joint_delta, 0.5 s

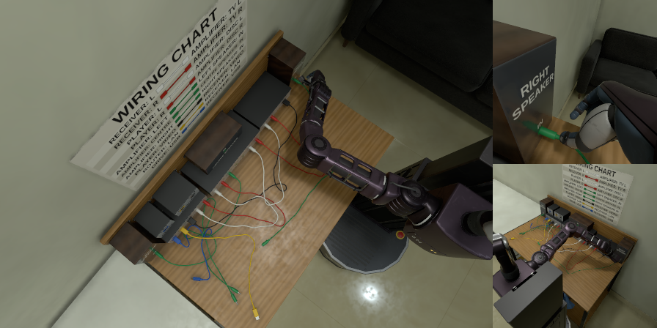R joints 106 75 95 88 109 27 -168, -205 -671 84, -1 -50 -87, -100 2 0, 11, tips 12 23 105, 13 56 105, 5 36 58, -8 34 52, -18 33 47. Torso joints 557. Base. Camera 462 -471 1240, -19 -15 -97, -61 79 0

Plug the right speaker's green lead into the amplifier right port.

R435475523575577558433498t500501500i500498500m500500504r500500504l501500503 B500500500
